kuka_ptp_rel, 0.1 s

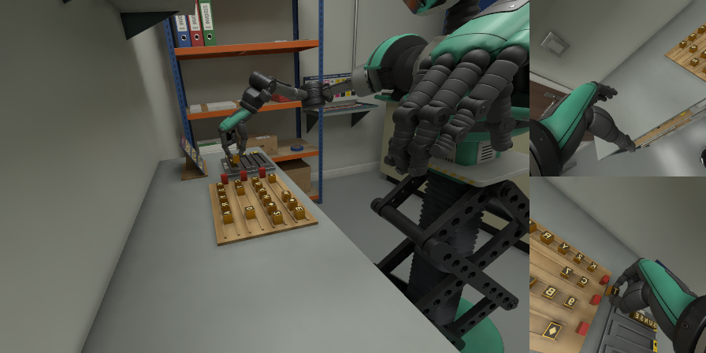R joints 72 50 -59 104 50 -77 45, 584 -192 95, 1 -1 -100, 100 5 1, 7, tips 15 31 124, 16 61 126, 6 45 62, -10 42 56, -22 41 51. L joints 79 102 -46 129 91 -75 31, 402 360 234, 0 0 -100, -100 0 0, 96, tips 15 12 123, 21 -106 124, 4 -106 125, -12 -107 122, -28 -104 102. Torso joints 235. Camera 623 563 317, -15 -91 -37, -98 19 -8

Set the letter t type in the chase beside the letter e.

R: PTP_REL {A1 -1.03, A2 2.85, A3 1.11, A4 -0.55, A5 1.84, A6 1.93, A7 -2.72}
R: GRIP(0.0)
